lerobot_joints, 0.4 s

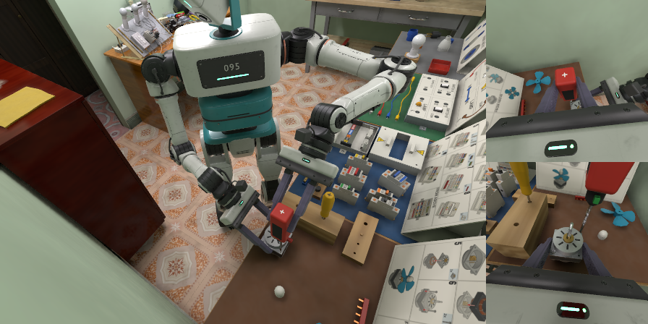R joints 19 0 -23 99 -152 68 -23, 551 41 42, 51 60 -62, 76 -65 0, 74. L joints 87 43 -82 105 -110 47 24, 596 49 228, 57 -54 -62, -69 -72 0, 42. Torso joints 369. Base. Camera 863 -25 759, -66 1 -75, 13 99 -10
{"right_j1.pos": 19.2, "right_j2.pos": -0.1, "right_j3.pos": -23.2, "right_j4.pos": 99.0, "right_j5.pos": -151.5, "right_j6.pos": 68.4, "right_j7.pos": -23.0, "right_grip.pos": 58, "left_j1.pos": 86.6, "left_j2.pos": 43.4, "left_j3.pos": -82.4, "left_j4.pos": 104.7, "left_j5.pos": -110.0, "left_j6.pos": 47.3, "left_j7.pos": 24.2, "left_grip.pos": 33, "t1.pos": 368.7, "forward.pos": 0.0, "left.pos": 0.0, "turn_left.pos": 0.0}

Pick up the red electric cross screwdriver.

{"right_j1.pos": 19.3, "right_j2.pos": -0.1, "right_j3.pos": -23.1, "right_j4.pos": 98.9, "right_j5.pos": -151.4, "right_j6.pos": 68.4, "right_j7.pos": -23.1, "right_grip.pos": 50, "left_j1.pos": 85.7, "left_j2.pos": 43.1, "left_j3.pos": -82.9, "left_j4.pos": 104.4, "left_j5.pos": -110.6, "left_j6.pos": 46.8, "left_j7.pos": 24.1, "left_grip.pos": 25, "t1.pos": 368.4, "forward.pos": 0.0, "left.pos": 0.0, "turn_left.pos": 0.0}
